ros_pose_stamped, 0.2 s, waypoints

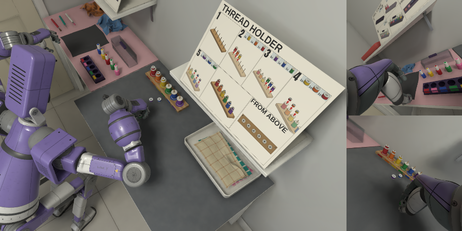R 491 -293 55, 3 -1 -100, 95 -31 4, 13, tips 15 32 125, 21 60 126, 4 61 125, -13 55 122. L 519 245 202, 34 3 -94, -94 -8 -34, 40, tips 15 -19 124, 21 -74 126, 4 -74 125, -13 -74 122. Base. Camera -9 -814 1081, 47 31 -83, 55 -84 0
right_pose: {position: {x: 0.4905, y: -0.2930, z: 0.0545}, orientation: {x: 0.809, y: 0.587, z: 0.010, w: 0.015}}
right_gripper: {position: 0.0129}
right_thumb: {thumb_x: 0.0146, thumb_y: 0.0324, thumb_z: 0.1246}
right_index: {index_x: 0.0210, index_y: 0.0598, index_z: 0.1256}
right_middle: {middle_x: 0.0037, middle_y: 0.0607, middle_z: 0.1254}
right_ring: {ring_x: -0.0128, ring_y: 0.0551, ring_z: 0.1217}
left_pose: {position: {x: 0.5194, y: 0.2451, z: 0.2016}, orientation: {x: -0.727, y: 0.664, z: -0.117, w: 0.129}}
left_gripper: {position: 0.0400}
left_thumb: {thumb_x: 0.0147, thumb_y: -0.0192, thumb_z: 0.1242}
left_index: {index_x: 0.0212, index_y: -0.0741, index_z: 0.1255}
left_middle: {middle_x: 0.0042, middle_y: -0.0742, middle_z: 0.1251}
left_ring: {ring_x: -0.0126, ring_y: -0.0744, ring_z: 0.1220}
base: {forward: 0.0000, left: 0.0000, turn_left: 0.000}

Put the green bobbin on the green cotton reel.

right_pose: {position: {x: 0.5127, y: -0.2904, z: 0.0745}, orientation: {x: 0.809, y: 0.587, z: 0.011, w: 0.016}}
right_gripper: {position: 0.0000}
right_thumb: {thumb_x: 0.0150, thumb_y: 0.0408, thumb_z: 0.1224}
right_index: {index_x: 0.0203, index_y: 0.0547, index_z: 0.1234}
right_middle: {middle_x: 0.0042, middle_y: 0.0568, middle_z: 0.1234}
right_ring: {ring_x: -0.0128, ring_y: 0.0550, ring_z: 0.1217}
left_pose: {position: {x: 0.5193, y: 0.2459, z: 0.2024}, orientation: {x: -0.727, y: 0.664, z: -0.118, w: 0.129}}
left_gripper: {position: 0.0398}
left_thumb: {thumb_x: 0.0148, thumb_y: -0.0196, thumb_z: 0.1242}
left_index: {index_x: 0.0211, index_y: -0.0734, index_z: 0.1255}
left_middle: {middle_x: 0.0042, middle_y: -0.0735, middle_z: 0.1250}
left_ring: {ring_x: -0.0126, ring_y: -0.0741, ring_z: 0.1220}
base: {forward: 0.0001, left: 0.0005, turn_left: 0.000}
